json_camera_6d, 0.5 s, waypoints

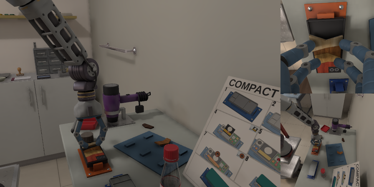R -172 169 792, 7 99 14, 92 -11 37, 41, tips 18 -28 146, 18 29 147, -18 20 145, -18 -20 145. Base. Camera 436, -1 -96 -27
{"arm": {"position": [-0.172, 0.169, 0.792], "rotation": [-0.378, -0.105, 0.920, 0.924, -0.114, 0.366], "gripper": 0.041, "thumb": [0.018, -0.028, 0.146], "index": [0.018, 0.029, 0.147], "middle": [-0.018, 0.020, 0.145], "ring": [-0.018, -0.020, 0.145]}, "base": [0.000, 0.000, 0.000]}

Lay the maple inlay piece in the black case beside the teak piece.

{"arm": {"position": [-0.172, 0.175, 0.793], "rotation": [-0.378, -0.106, 0.920, 0.923, -0.113, 0.367], "gripper": 0.026, "thumb": [0.018, -0.022, 0.145], "index": [0.018, 0.020, 0.145], "middle": [-0.018, 0.019, 0.145], "ring": [-0.018, -0.021, 0.145]}, "base": [0.000, 0.000, 0.000]}
